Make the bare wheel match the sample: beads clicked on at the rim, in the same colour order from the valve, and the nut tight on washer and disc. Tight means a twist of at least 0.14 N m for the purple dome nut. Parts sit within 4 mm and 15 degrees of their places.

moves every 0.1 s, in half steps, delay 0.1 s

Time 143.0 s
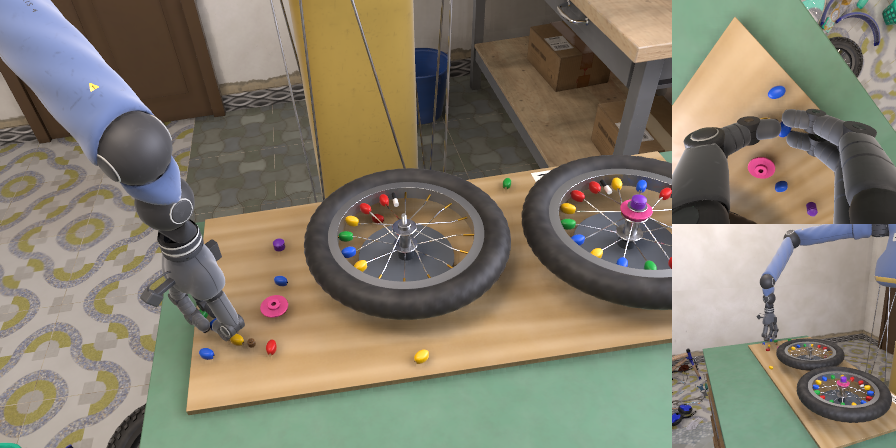C542 R433687401500600500428500570003t500485659i515507658m485514662e365536458

R559470514501562501500
R560470512500562500500
R562470514500562500500
R559472514501562501500
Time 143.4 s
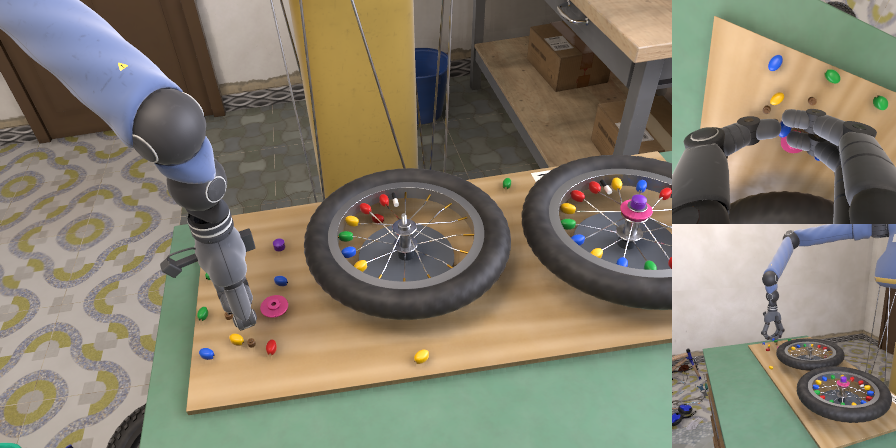C542 R445682404500600500466500594003t500485659i515507658m485514662e368537455

R560472512501562501500
R560472512501562501500e529506481
R560472512501562501500e529504481
R560472512500562500500e532510481
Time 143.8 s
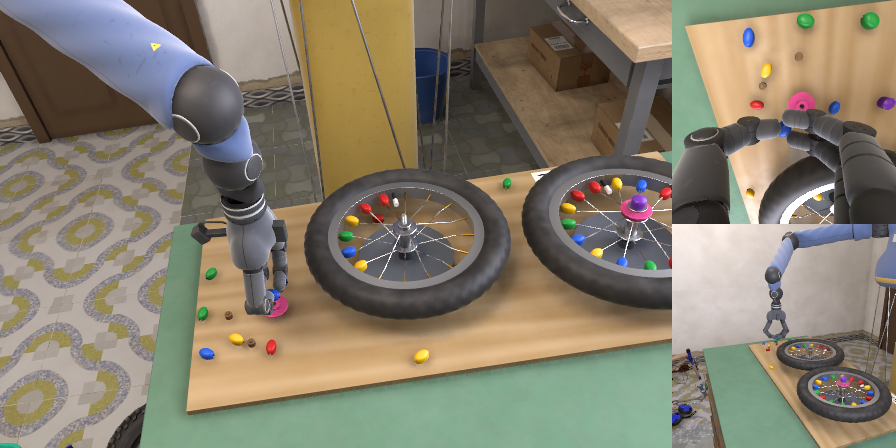C542 R455677406499600500505500600003t500485659i515507658m485514662e374539452

R560474515501562501500e529512484
R559474514503562500500e533514483
R560474512501562499500e532514484
R560478512500564500500m500492495e532512484
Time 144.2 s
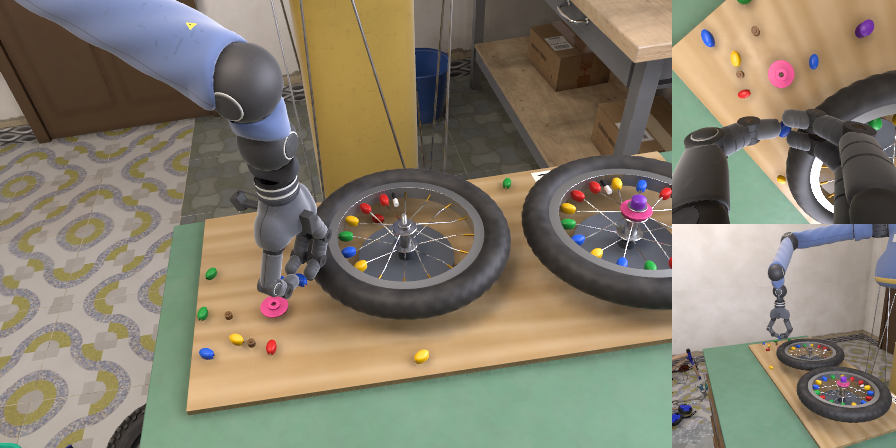C542 R469671409499600501553499585003t500485659i515507658m485514662e380541448

R560482512500564500500
R562490514503562500500
R559496514503562500500
R560504515501562501500e545510481
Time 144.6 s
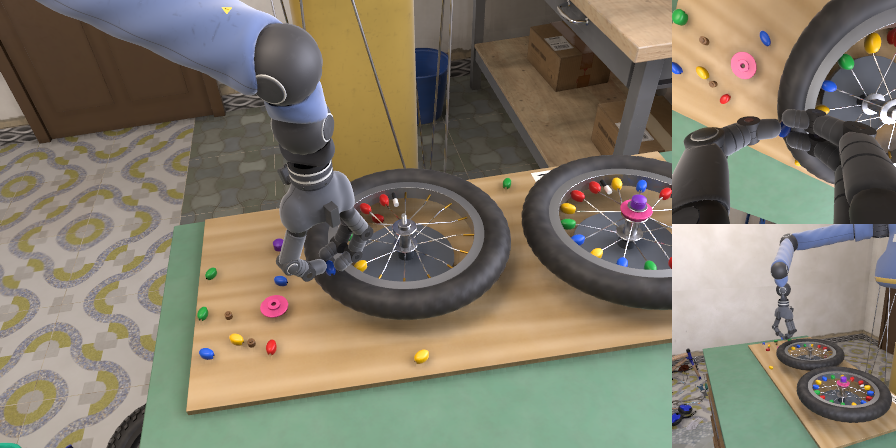C542 R480668411500600502582499557003t500485659i515507658m485514661e387544445

R558508512500560500500e545494478
R553508511500554500500e540500482
R545506510500548500500
R536504510501538499500
